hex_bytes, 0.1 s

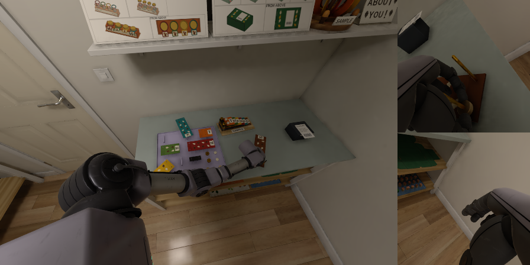R 352 655 -241, 0 100 0, 84 0 55, 96, tips 15 -12 123, 26 105 124, 5 106 125, -16 106 122, -40 102 103. L 356 791 356, 0 100 0, -95 0 -30, 7, tips 15 -30 108, 22 -60 109, 5 -45 65, -12 -42 58, -27 -39 53. Base. Head 65 54. Camera 802, 0 80 59, 100 0 0

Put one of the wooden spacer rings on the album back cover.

8008008008008008000008008008008008008008008008008008008008008008008027FF81E800800800FFF800800800800800800800800800800800800800800800800800800800800
